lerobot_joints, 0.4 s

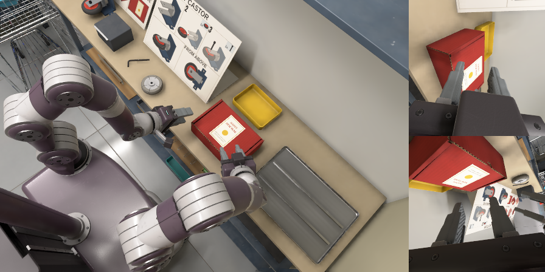R joints 22 7 30 118 -96 -52 31, 429 -149 185, 46 66 -60, -82 57 0, 40. L joints -29 -1 39 133 19 -50 79, 419 51 166, 83 -18 -53, 48 -24 84, 40. Torso joints 712. Base. Camera 104 -296 1073, 31 25 -92, 71 -71 5
{"right_j1.pos": 21.8, "right_j2.pos": 6.8, "right_j3.pos": 29.9, "right_j4.pos": 118.3, "right_j5.pos": -96.4, "right_j6.pos": -52.0, "right_j7.pos": 31.1, "right_grip.pos": 43, "left_j1.pos": -29.4, "left_j2.pos": -0.7, "left_j3.pos": 39.2, "left_j4.pos": 133.0, "left_j5.pos": 19.2, "left_j6.pos": -50.2, "left_j7.pos": 79.1, "left_grip.pos": 43, "t1.pos": 711.7, "forward.pos": 0.0, "left.pos": 0.0, "turn_left.pos": 0.0}

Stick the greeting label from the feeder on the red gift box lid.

{"right_j1.pos": 27.1, "right_j2.pos": 5.6, "right_j3.pos": 27.0, "right_j4.pos": 119.1, "right_j5.pos": -103.8, "right_j6.pos": -55.0, "right_j7.pos": 35.0, "right_grip.pos": 43, "left_j1.pos": -29.5, "left_j2.pos": -0.7, "left_j3.pos": 39.2, "left_j4.pos": 133.0, "left_j5.pos": 19.4, "left_j6.pos": -50.3, "left_j7.pos": 79.0, "left_grip.pos": 43, "t1.pos": 711.7, "forward.pos": 0.0, "left.pos": 0.0, "turn_left.pos": 0.0}
